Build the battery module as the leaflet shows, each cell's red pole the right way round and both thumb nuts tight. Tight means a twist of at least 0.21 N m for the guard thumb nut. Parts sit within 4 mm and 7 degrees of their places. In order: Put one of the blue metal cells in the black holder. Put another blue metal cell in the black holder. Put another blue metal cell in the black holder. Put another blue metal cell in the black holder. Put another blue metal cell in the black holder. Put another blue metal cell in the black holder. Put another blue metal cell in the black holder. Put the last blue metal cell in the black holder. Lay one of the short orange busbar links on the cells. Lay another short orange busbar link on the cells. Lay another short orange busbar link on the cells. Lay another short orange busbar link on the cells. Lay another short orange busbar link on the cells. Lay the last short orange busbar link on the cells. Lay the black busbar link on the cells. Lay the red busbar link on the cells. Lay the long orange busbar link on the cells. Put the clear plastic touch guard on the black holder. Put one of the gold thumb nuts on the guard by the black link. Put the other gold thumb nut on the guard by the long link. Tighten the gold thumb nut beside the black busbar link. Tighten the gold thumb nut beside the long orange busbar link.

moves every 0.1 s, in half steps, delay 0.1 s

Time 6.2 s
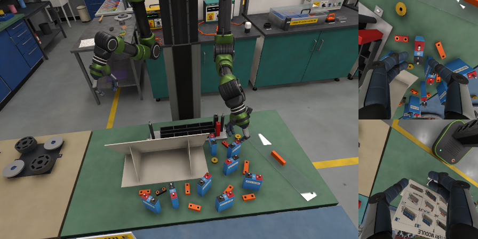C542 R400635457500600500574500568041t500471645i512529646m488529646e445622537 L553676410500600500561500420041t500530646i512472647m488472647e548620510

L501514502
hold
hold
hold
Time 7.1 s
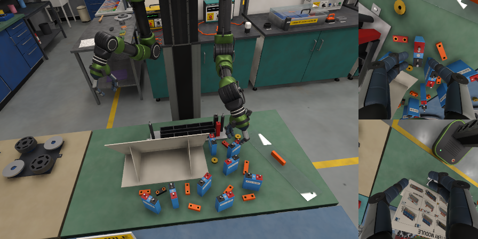C542 R400635457500600500574500568041t500471645i512529646m488529646e445622537 L553681410500600500561500421041t500530646i512472647m488472647e548620510

L501550502t500495500i500505500m500505500
L501548502t500495500i500505500m500505500
L500536503t500495500i500505500m500505500
L500524503t500495500i500505500m500505500
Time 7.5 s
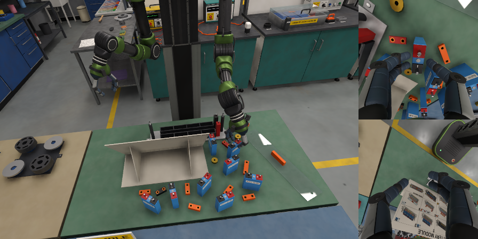C542 R400635457500600500574500568041t500471645i512529646m488529646e445622537 L553688410500600500562500421030t500524646i512477647m488477647e548619509

Lt500495500i500505500m500505500
Lt500495500i500505500m500505500
Lt500499500i500501500m500501500
L501502502t500489496i500509497m500509497
Lt500478489i500517493m500517493
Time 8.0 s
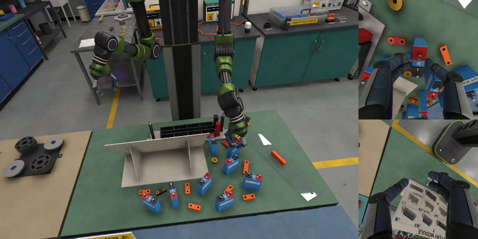C542 R400635458500600500574500568041t500471645i512529646m488529646e445622538 L553690410500600499561500421022t500520646i512481647m488481647e548619509

Lt500470484i500523490m500523490
L501498502t500472485
L500490503t500473486i500523490m500523490
L500476503500502500500m500524490
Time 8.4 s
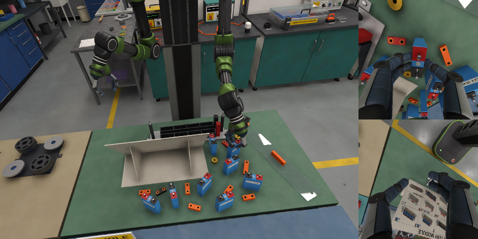C542 R400635457500600500574500568041t500471645i512529646m488529646e445622537 L553690410499600500562500421020t500518644i512482646m488481646e548619509

L497446502500506500500
L492412503500510500500
L482380506500514500500
L471362512500518500500
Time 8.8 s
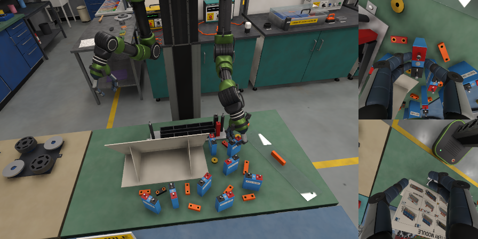C542 R400635457500600500574500568041t500471645i512529646m488529646e445622538 L552680410500600500558500419020t500518644i512482646m488481646e548620511

L454356516500520500500
L436362522500522500500
L414378529500522500500
L393396536500522500500
